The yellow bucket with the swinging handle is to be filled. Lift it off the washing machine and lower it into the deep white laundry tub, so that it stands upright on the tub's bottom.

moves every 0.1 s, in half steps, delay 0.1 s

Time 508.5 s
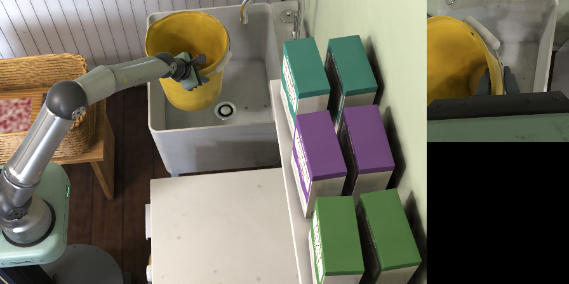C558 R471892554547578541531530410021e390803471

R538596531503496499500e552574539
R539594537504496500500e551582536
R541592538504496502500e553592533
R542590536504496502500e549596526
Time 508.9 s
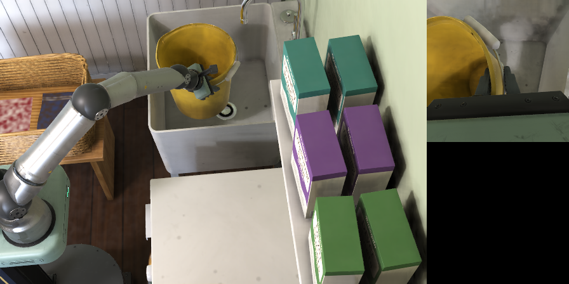C558 R478914562546578543534529411021e401819480

R539590537
R536588535504498500500
R527580526504498500500
R518570514504498500500
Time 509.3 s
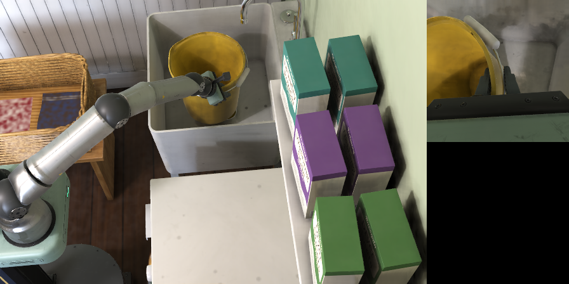C558 R487935571544578544536529411021e409842487

R509554505
R504542502
R500528500
R498518499
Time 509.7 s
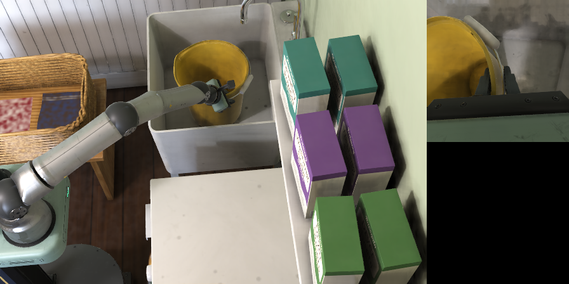C558 R490948573544578545537529412021e412854490

R499510497
hold
hold
hold
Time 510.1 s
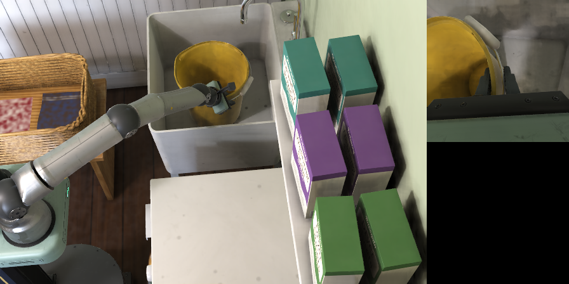C558 R490949573544578545537530412021e412856489

R498512499498500504540
R498512499498500504540
R498508499502500501534
R500498500
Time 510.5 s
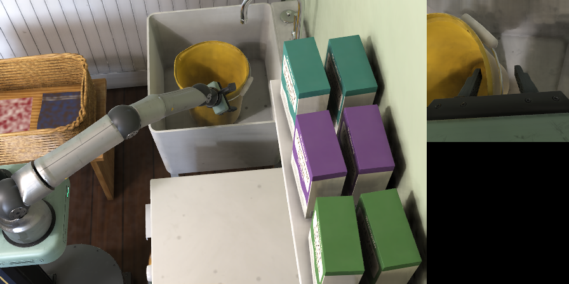C558 R490951573543579544536530412061e413857489

R497490496500500500500
R491476491
R484456483
R477442476
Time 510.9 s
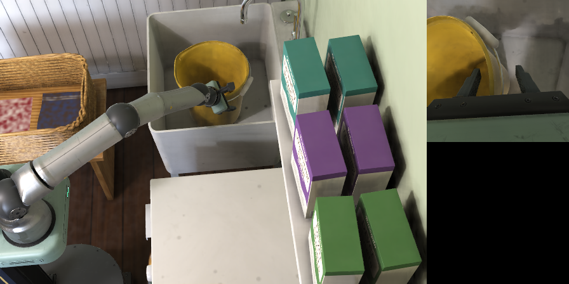C558 R489948572543578545536530412063e412854489

R473432474
R471422473
R475416475
R479408480
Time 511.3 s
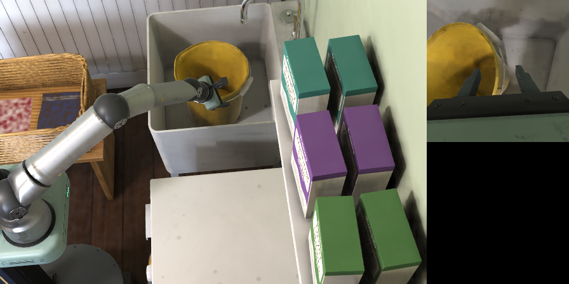C558 R483931565543578545537530412063e409836484

R483404482
R483402484e472434467
R485408485
R486418488
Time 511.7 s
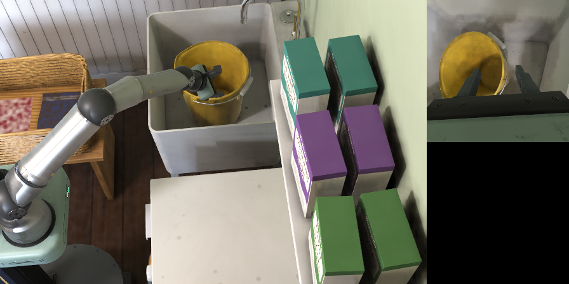C558 R479910561543578545537530412063e403820477

R490436488
R495456493
R496476498
hold
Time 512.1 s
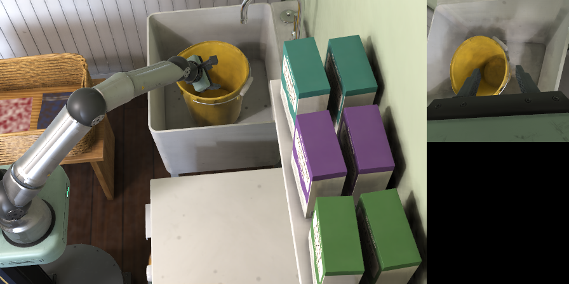C558 R477898559543578545537530412063e399811471

R500498500
hold
hold
hold
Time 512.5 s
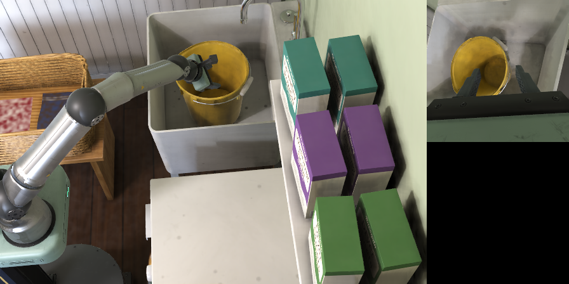C558 R477897559543578545536530412063e399811471

hold
hold
hold
hold
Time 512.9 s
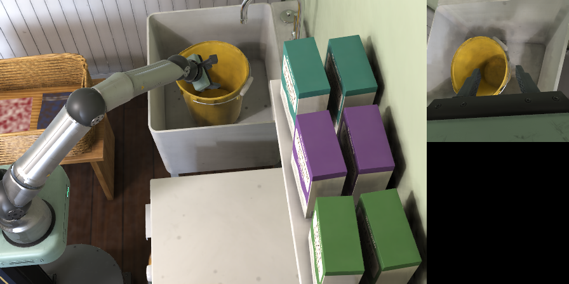C558 R477897559543578545536530412063e399811471

done
